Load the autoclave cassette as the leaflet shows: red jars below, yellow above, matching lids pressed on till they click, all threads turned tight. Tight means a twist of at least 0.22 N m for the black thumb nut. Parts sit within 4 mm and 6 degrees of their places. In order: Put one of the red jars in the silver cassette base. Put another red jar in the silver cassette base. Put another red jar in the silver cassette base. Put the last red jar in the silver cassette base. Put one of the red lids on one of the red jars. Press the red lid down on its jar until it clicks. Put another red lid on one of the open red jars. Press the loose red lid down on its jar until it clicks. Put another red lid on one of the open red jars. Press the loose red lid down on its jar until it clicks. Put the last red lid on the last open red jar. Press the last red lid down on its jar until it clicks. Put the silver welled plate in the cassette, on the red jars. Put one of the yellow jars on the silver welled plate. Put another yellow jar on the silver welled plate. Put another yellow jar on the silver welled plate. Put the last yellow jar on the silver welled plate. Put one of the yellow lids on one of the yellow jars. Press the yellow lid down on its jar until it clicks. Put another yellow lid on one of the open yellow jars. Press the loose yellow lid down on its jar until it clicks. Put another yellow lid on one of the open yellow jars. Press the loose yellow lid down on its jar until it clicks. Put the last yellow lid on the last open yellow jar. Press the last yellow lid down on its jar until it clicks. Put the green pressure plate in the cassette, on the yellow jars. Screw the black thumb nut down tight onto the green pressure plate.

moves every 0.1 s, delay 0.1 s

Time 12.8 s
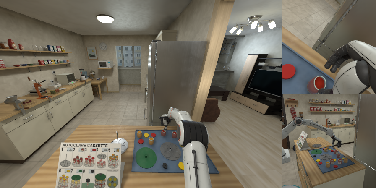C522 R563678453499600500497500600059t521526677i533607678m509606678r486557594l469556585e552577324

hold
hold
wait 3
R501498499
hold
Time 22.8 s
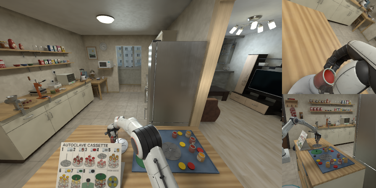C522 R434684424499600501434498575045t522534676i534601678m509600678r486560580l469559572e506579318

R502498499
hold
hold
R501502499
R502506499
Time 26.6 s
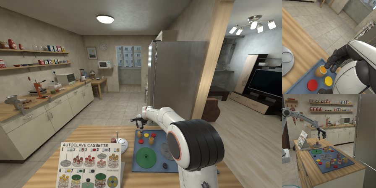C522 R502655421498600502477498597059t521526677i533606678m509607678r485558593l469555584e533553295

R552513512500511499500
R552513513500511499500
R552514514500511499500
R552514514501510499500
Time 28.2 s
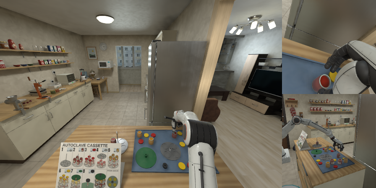C522 R588679445499600500539500592059t521526677i533606678m509607678r485558593l469555584e556574320

hold
hold
hold
hold
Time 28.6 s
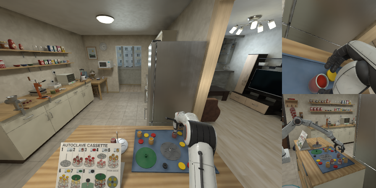C522 R592682446499600501541499591059t521526677i533606678m509607678r485558593l469555584e558576322

hold
hold
R499500499
hold
R499499499
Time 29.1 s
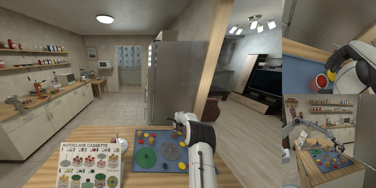C522 R592682446500600501541499591059t521526677i533606678m509607678r485558593l469555584e557576322

hold
hold
R500505499
R500511498
R501516498
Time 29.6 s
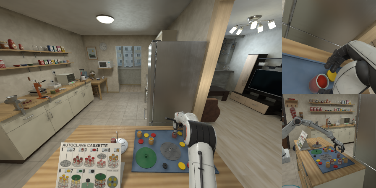C522 R591683446500600501541499591059t521526677i533606678m509607678r485558593l469555584e557576322

R501518499
R500517499
R499512499t500503500i500498500m500497500
R500507499t500505500i500495500m500495500
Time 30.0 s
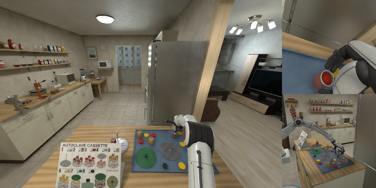C522 R592691446500600501541499591059t521526677i533606678m509607678r485558593l469555584e558579324

R500504499t500505500m500495500
Rt500504500i500495500m500495500
Rt500499500i500495500m500495500
Rt500503499i500499499m500498499
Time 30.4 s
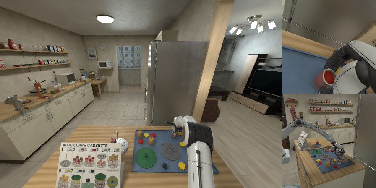C522 R592693446500600501541499591049t521530677i533601678m509601678r485558593l469555584e558580325

Rt501514498i499496499m500495498r500500497l501500498
R500497499t502524495i499492498m500492497r500500496l501501496
R499490499t502525494i499489498m499489496r500500496
R497481498t502525494i499487497m499487496r500500496l501501496
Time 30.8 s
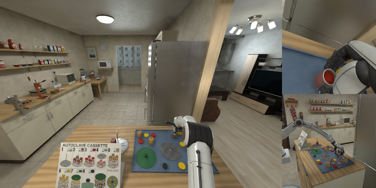C522 R592693445500600501541499591046t522533676i533600678m509600678r486558591l470556582e558580325

R490467496500502500500t501524494r500501496l501501497
R481458493500503500500m500487496r500501496l501501497
R469459491500505500500r500501496l500501497
R459467487499506500500
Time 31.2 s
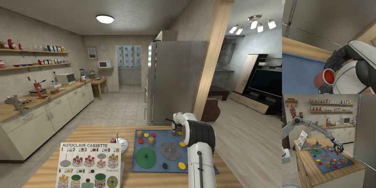C522 R587681444500600502544499590045t522533676i534600678m508600678r486558586l470557578e555573320

R453477485499507500500r500501496l500501497
R450482483499508500500
R449489482499509500500r500501497l500501497
R449493481499509500500
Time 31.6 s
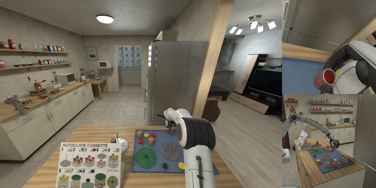C522 R568670438500600502553499585045t522533676i534600678m509600678r486559581l469559574e545564312

R449497481499508500500r499502498
R449499481499508500500
R449501480499508501500
R448502480499509501500
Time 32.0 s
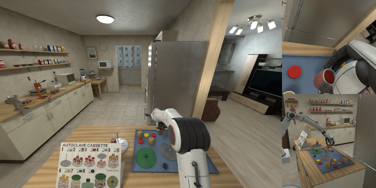C522 R547668431500600502564498577045t522533676i534600678m509600678r485561579l469559572e536561308

R448504480498509500500
R448506481498508500500
R449507482499508501500
R450507482499508501500
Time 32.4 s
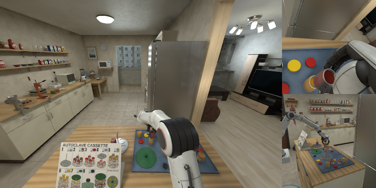C522 R524670423500600502574499568045t522533676i534600678m509600678r485561579l469559572e527560306

R449507482499508501500
R449507483499508501500
R448507483499509501500
R449507484499509500500
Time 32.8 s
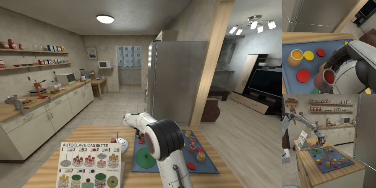C522 R502673416499600502582499558045t522533676i534600678m509600678r485561579l469559572e517564307

R448507485499508500500
R448507486499508501500
R448506488499508501500
R449506489499508501500
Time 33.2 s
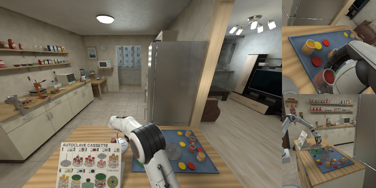C522 R479677410500600501589500546045t522533676i534600678m509600678r485561579l469559572e505571310

R448506490500508501500
R448507492500508501500
R451507494499508501500
R456506496499507501500
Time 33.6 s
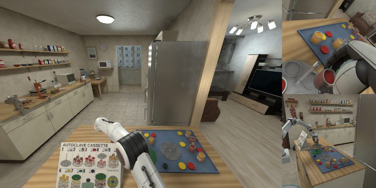C522 R456680406500600501594500534045t522533676i534600678m509600678r485561579l469559572e491585314

R467507497500505501500
R480509498
R492507499500501501500
R498502499
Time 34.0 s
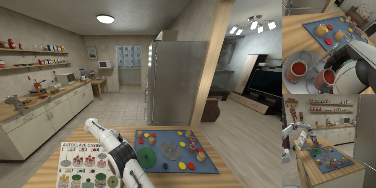C522 R441684404500600500596500527045t522533676i534600678m509600678r485561579l469559572e482603317

hold
hold
hold
hold
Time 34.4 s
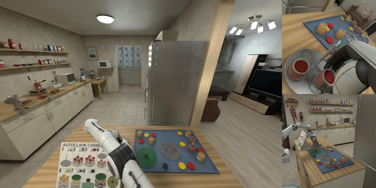C522 R440685404499600500597501526045t522533676i534600678m509600678r485561579l469559572e481604317

Rt500524494
R502498500
hold
R502498499
hold
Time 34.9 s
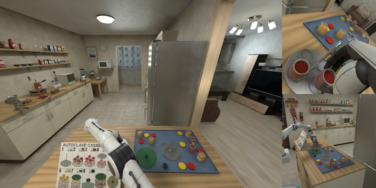C522 R441685405499600500596501526045t521533676i534600678m509600678r485561579l469559572e482604317

hold
R501501499
R501505499
R501510499
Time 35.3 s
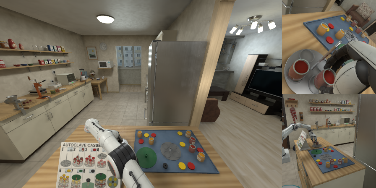C522 R441685405499600500596501526045t521533676i534600678m509600678r485561579l469559572e482604317

R501511499
R501510499
R501507499t500518496i499491498m500490497
R501504499t500506499i500497499m500497499
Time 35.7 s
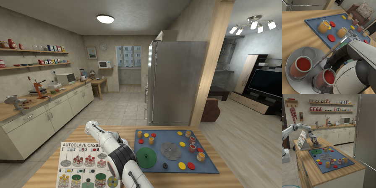C522 R440690405499600500596501526045t521533676i534600678m509600678r485561579l469559572e481607318

R501501499t500499500i500501500m500501500
Rt500499500
Rt500499500i500502500m500502500
Rt500499500i500503500m500502500
Rt500496500i500505500m500505500r500499502l500499502
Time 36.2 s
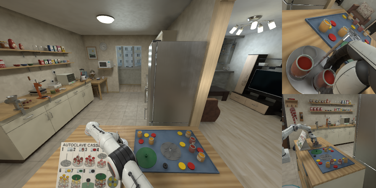C522 R440692405499600500596501526050t521530676i534602678m509602678r485561579l469559572e481607318

hold
Rr500497509l501497507
R501493499r500498506l501499504
R501485499l501498507
